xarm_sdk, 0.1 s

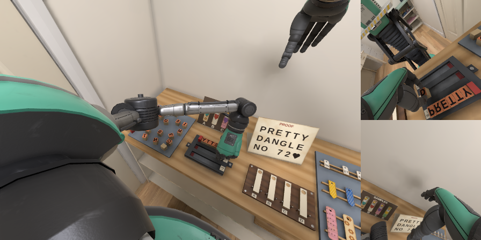R 553 52 1225, 0 0 -100, 100 0 0, 96, tips 15 -12 123, 21 106 124, 4 106 125, -13 107 122, -28 104 102. L 402 97 863, 14 1 -99, 98 13 14, 9, tips 14 -30 124, 15 -63 125, 6 -45 63, -11 -43 56, -22 -42 51. Base. Head 37 46. Camera 83 49 1390, 52 42 -74, 60 -80 -3
right.set_servo_cartesian([552.6, 51.9, 1224.6, -179.9, 0.0, 90.1])
right.set_gripper_position(850)
right.move_thumb(15.0, -12.0, 123.1)
right.move_index(21.1, 105.6, 124.2)
right.move_middle(4.0, 106.3, 125.3)
right.move_ring(-12.5, 106.7, 121.6)
right.move_little(-28.1, 104.4, 102.2)
left.set_servo_cartesian([401.9, 96.6, 862.5, 171.9, 0.6, 97.5])
left.set_gripper_position(83)
left.move_thumb(14.4, -29.5, 123.9)
left.move_index(15.1, -63.2, 125.4)
left.move_middle(6.5, -44.6, 62.6)
left.move_ring(-10.6, -43.3, 55.6)
left.move_little(-22.3, -42.2, 50.9)
base.move(0.0, 0.0, 0.0)
head.move(37.2, 45.9)

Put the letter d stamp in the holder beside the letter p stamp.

right.set_servo_cartesian([552.3, 51.8, 1224.7, -179.9, 0.0, 90.1])
left.set_servo_cartesian([402.8, 95.7, 860.2, 171.7, 1.1, 97.5])
left.set_gripper_position(0)
left.move_thumb(15.3, -43.5, 119.9)
left.move_index(17.4, -50.0, 120.9)
left.move_ring(-10.8, -43.7, 55.3)
left.move_little(-21.6, -41.3, 50.8)
base.move(-0.1, 0.0, 0.0)
